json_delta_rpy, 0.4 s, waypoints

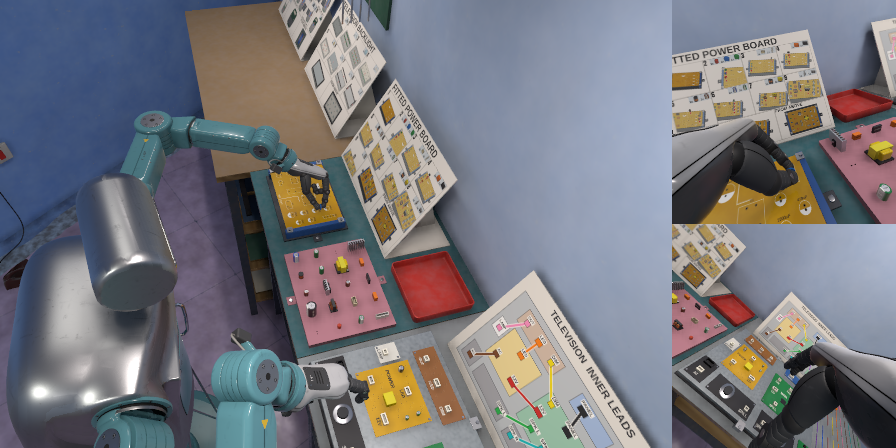R 403 -252 1120, 0 0 -100, 100 0 0, 96, tips 15 -12 123, 21 106 124, 4 106 125. L 556 336 928, 8 -50 -86, -99 -10 -3, 0, tips 15 -39 124, 17 -55 126, 7 -44 67. Base. Camera 318 -536 1916, 20 61 -76, 96 -28 3

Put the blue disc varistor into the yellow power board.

{"right": {"position": {"x": 0.1, "y": 0.0, "z": -0.3}}, "left": {"position": {"x": -12.2, "y": 126.8, "z": 0.2}, "rotation": {"roll": 0.1, "pitch": 0.0, "yaw": -0.1}, "thumb": {"thumb_x": 1.1, "thumb_y": -9.2, "thumb_z": -3.2}, "index": {"index_x": 0.6, "index_y": 9.3, "index_z": -3.1}, "middle": {"middle_x": 0.0, "middle_y": 0.0, "middle_z": -3.5}}, "base": {"forward": -0.5, "left": 0.3, "turn_left": 0.0}}
